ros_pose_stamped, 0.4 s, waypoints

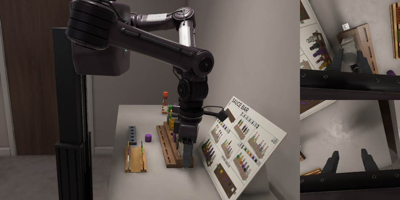R 386 -378 1057, 0 0 -100, -15 -99 0, 50. L 389 -78 1005, 0 0 -100, -97 23 0, 31. Base. Camera 336 -1091 1432, -9 96 -27, 99 10 3
right_pose: {position: {x: 0.3859, y: -0.3779, z: 1.0570}, orientation: {x: 0.997, y: -0.074, z: -0.001, w: 0.001}}
right_gripper: {position: 0.0503}
left_pose: {position: {x: 0.3894, y: -0.0778, z: 1.0051}, orientation: {x: -0.619, y: 0.785, z: -0.001, w: 0.000}}
left_gripper: {position: 0.0308}
base: {forward: 0.0000, left: 0.0000, turn_left: 0.000}

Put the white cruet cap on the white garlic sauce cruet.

right_pose: {position: {x: 0.3861, y: -0.3782, z: 1.0569}, orientation: {x: 0.997, y: -0.075, z: -0.001, w: 0.001}}
left_pose: {position: {x: 0.3886, y: -0.0776, z: 1.0022}, orientation: {x: -0.197, y: 0.980, z: 0.000, w: -0.001}}
left_gripper: {position: 0.0000}
base: {forward: 0.0000, left: 0.0001, turn_left: 0.000}
